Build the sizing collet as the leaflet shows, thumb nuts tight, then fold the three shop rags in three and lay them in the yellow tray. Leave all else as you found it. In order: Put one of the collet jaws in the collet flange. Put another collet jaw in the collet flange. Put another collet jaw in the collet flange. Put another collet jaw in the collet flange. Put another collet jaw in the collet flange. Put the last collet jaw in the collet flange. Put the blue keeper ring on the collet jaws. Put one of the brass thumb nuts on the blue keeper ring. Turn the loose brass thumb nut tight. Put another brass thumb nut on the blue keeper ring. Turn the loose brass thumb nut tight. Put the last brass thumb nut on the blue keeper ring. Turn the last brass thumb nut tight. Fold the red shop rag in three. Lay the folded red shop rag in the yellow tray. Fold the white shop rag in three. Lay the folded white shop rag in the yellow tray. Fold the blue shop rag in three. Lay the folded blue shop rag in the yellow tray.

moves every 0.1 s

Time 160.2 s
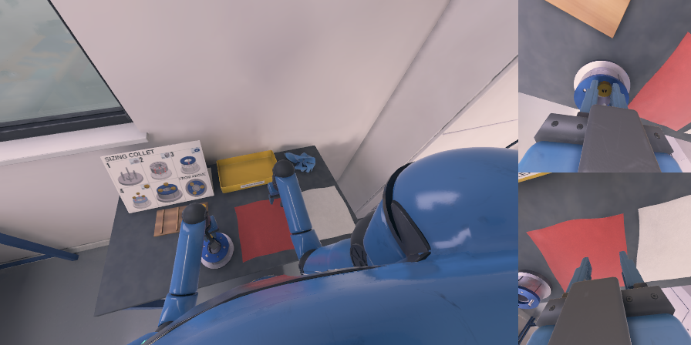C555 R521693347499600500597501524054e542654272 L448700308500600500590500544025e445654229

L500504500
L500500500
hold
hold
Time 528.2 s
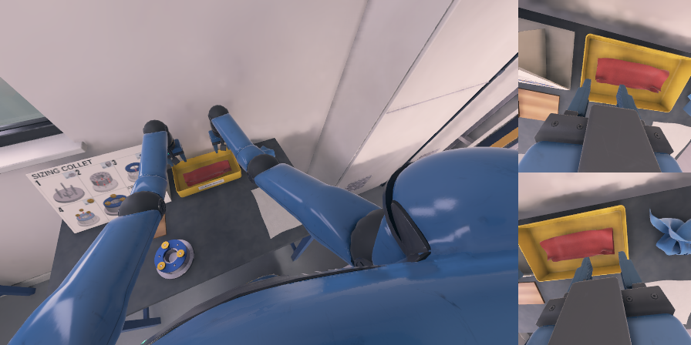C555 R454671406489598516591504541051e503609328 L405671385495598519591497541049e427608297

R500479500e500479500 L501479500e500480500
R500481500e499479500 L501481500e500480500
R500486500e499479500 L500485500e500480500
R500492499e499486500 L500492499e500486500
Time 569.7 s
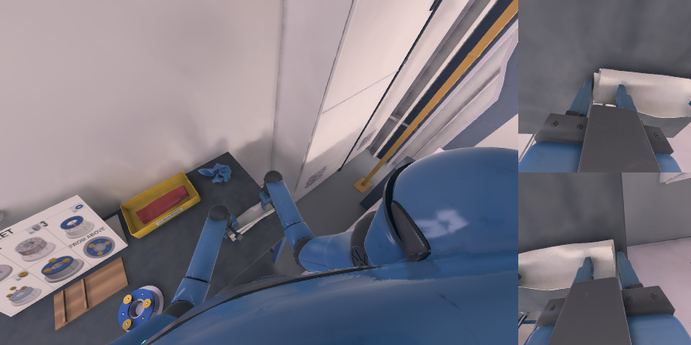C555 R511721354494600496580507560046e539652280 L466722320506600505579492560046e448652239

R500503500 L500502500
R500504500 L500502500
R500505500 L500503500
hold
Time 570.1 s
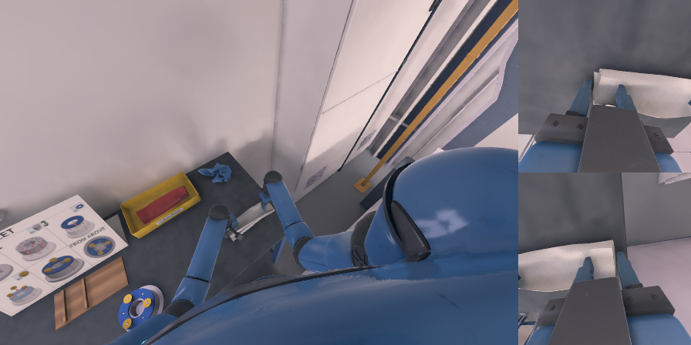C555 R511722355494600497580506560046e538652282 L466722321506600505579492560046e448652240

R500504500
L500504500
R500504500499500501500
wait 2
R499504499499500501492 L500504500500500499492
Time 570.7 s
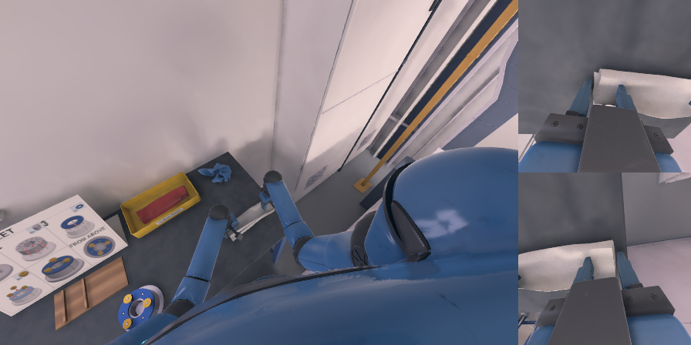C555 R511722354494600496580507560046e538652282 L466722320506600505580493560046e448652240

L501504501
R497504498 L503504502501500499500
R496504497499500502500 L504503502
R495504496498500502492 L506503504502500497492
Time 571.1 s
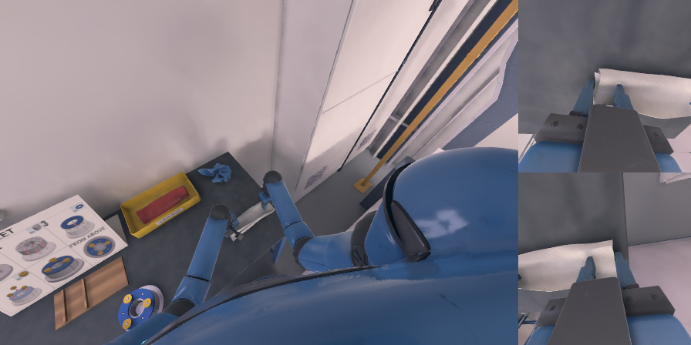C555 R510722354494600496580507560032e538652281 L466722320506600505580493560035e448652240

R495504496498500502500 L505503504
R495504496498500502492 L504503504501499498492
R495504495498500502500 L505503505502499497500
R495503495498500502492 L505502505502500497492
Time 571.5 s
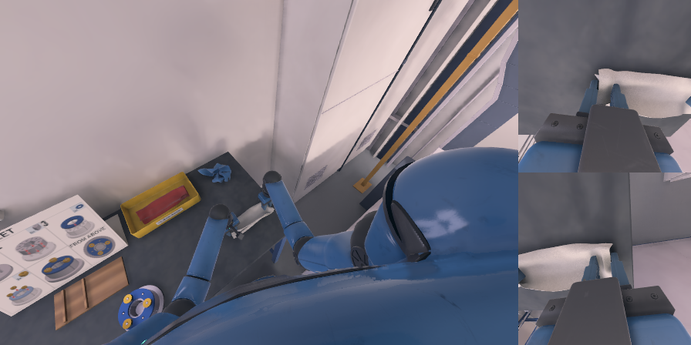C555 R509722353492600495580509559025e538652282 L467722321507600505579491561027e448652241

R495504496498500502500 L505502505
R496504496498500502492 L504502504501500498492
R496504496 L505502504502500498500
R496504496499500501495 L503503502501500498495
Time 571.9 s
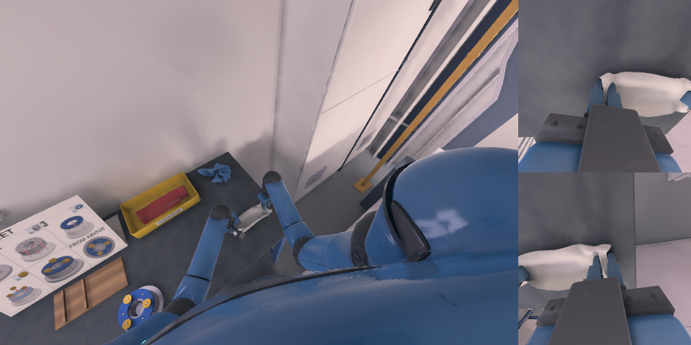C555 R507722352490599493580512559012e538652281 L469722323510599508579487560007e448652240

hold
L500503500500500500497
R498504497 L500503501500500500500
R499504497499500501495
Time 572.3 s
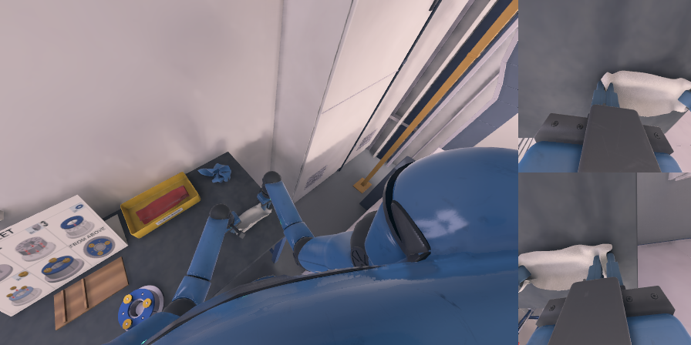C555 R507721352490599493580512559012e538652281 L469722323511599508579487560004e448652241

L500504500
R498504498499500500500
hold
hold
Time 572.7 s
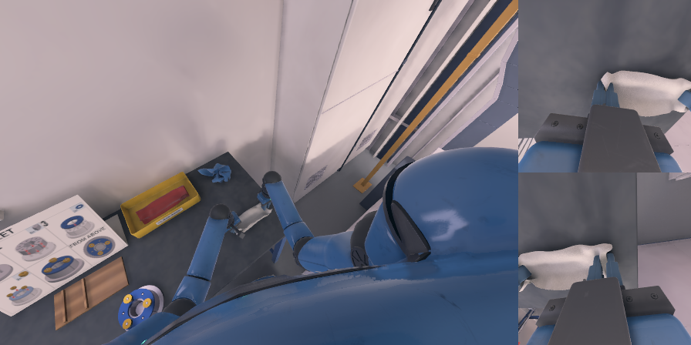C555 R507721352490599493580512559012e538652281 L469722323511599509579486560004e448652241

R499501498 L500500500
R498496498 L500496500
R498488498500500500500 L500487501499500501500
R497481499501500500497 L498480501499500503500
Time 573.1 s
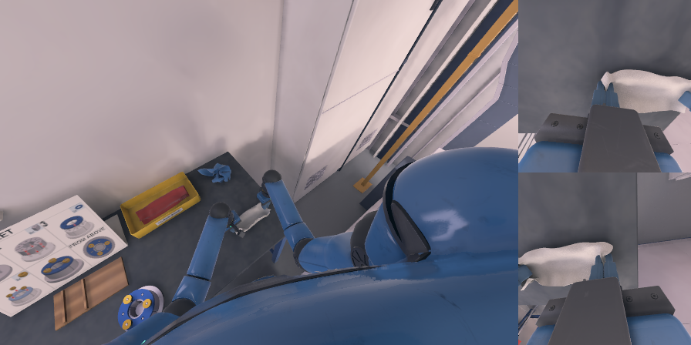C555 R507719351490599493580512559006e538652279 L470719322510599508579487560004e449652240

R494478500502500500497 L494478501500500503500
R490480502502500500500 L491479502501500503500
R486483503503500501500 L486482503501500503500
R483484505503500501500 L483485505502500503500
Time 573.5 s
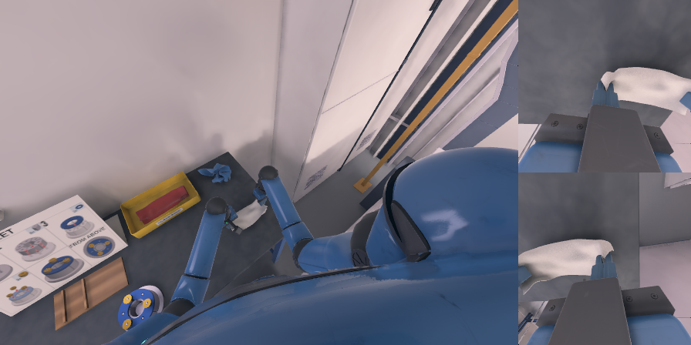C555 R501709352489599497580510559004e538652279 L464709324505599509579491560004e448652240

R482486505503500501500 L481486505502500503500
R481486505503500501500 L481486505501500503500
R482485504503500501500 L481485505502500503500
R482485504503500502500 L482485504502500503500
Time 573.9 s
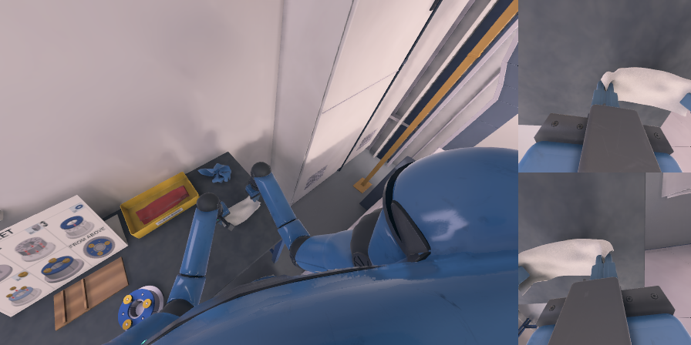C555 R494703354488599501580509560004e535652281 L457703326501599512580492560004e447652240

R482486505503500502500 L482486504502500503500
R483486504503500501500 L483486505502500503500
R487490503502500501500 L487490503
R492494502 L492494502501500501500
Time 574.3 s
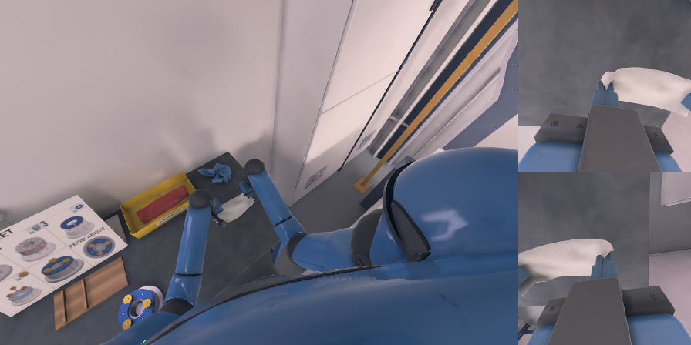C555 R487698356486599506580508560004e533651283 L450698328498599514580493560004e446652241

R497497501
L499499500
hold
hold
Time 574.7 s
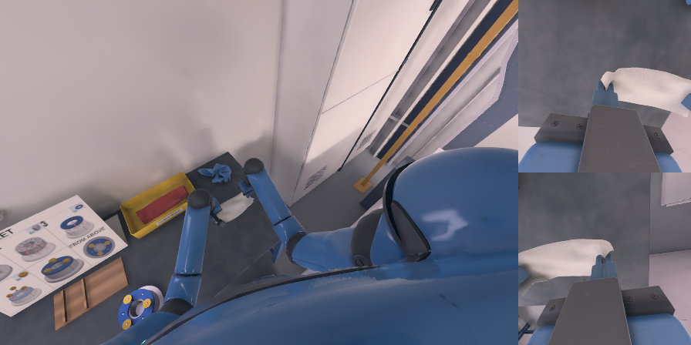C555 R486697356486599506580508560004e532651283 L449697328498599515580493559004e446652241

R496498501501500500500 L496498500
R490496501 L490496501500499501500
R481492502502500501500 L482492502501499502500
R474488503502500502500 L474489502502500502500
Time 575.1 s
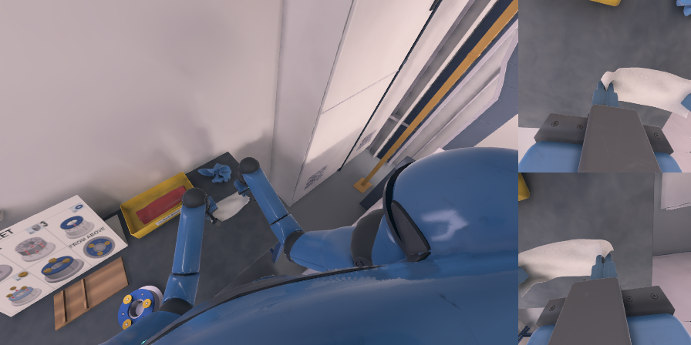C555 R481695357485599508580507560004e531650284 L445695329496599516580494560004e445652241

R471487503502500502500 L471488502502500502500
R470487503502500503500 L470487502502499503500
R471487503503500503500 L471487503502499503500
R471486504503499502500 L471487503502500502500
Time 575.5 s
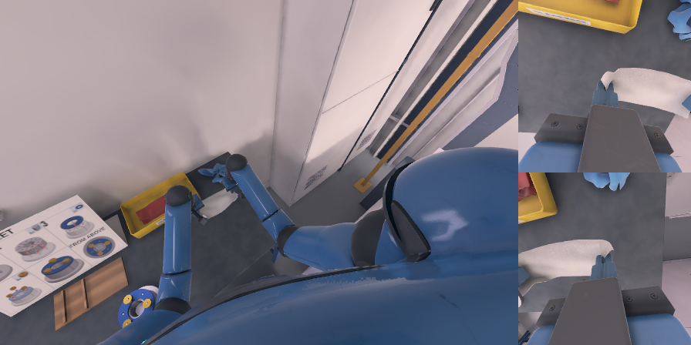C555 R467688358481598512579508561004e525648288 L430688330493598519580494560004e443652242

R471487504502499502500 L471487503502500502500
R471487503502500502500 L471487503503500503500
R471487503503500502500 L471486503503500503500
R471487503503500502500 L471486503502499503500
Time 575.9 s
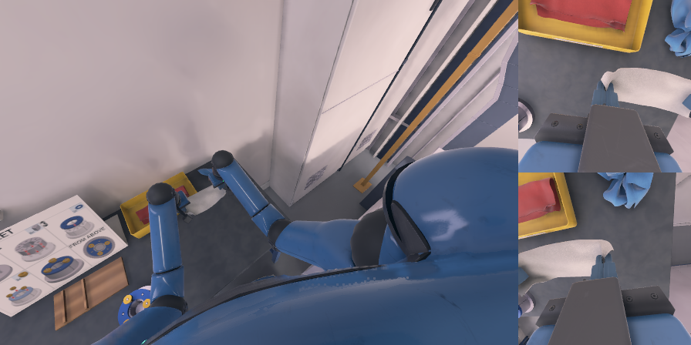C555 R454683360479597515579508561004e518645292 L417682331489597523580494560004e440651243

R471486503503500503500 L471487503502499502500
R471486504 L471488503502500502500
R471487504502499502500 L471488503502500502500
R471488504502499502500 L471488503501499502500
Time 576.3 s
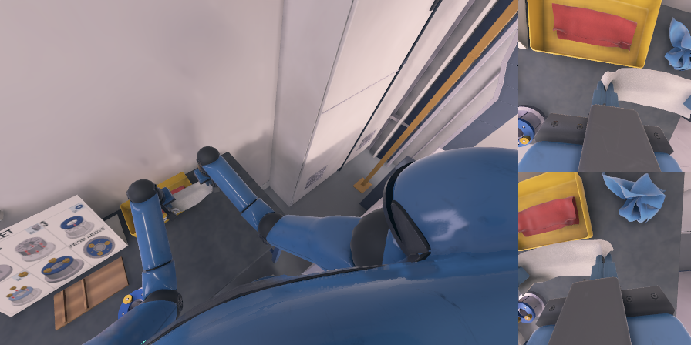C555 R442678361476595518578508562004e511641296 L405678332487596526580495560004e436650246

R471489504 L471488504501499502500
R471489504501500501500 L471489504
R471489504501500502500 L470489503501500501500
R470489504501500502500 L470489503501500501500
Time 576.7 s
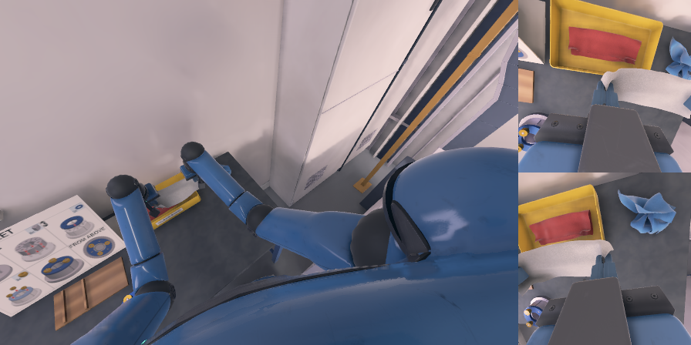C555 R427672364474595519578509562004e502635300 L390672334485595527579495561004e431648251

R470489503 L471489504501500502500
R471489503501499501500 L471489504
R471488504 L471489503501499501500
R471489504501500501500 L471489503502499501500
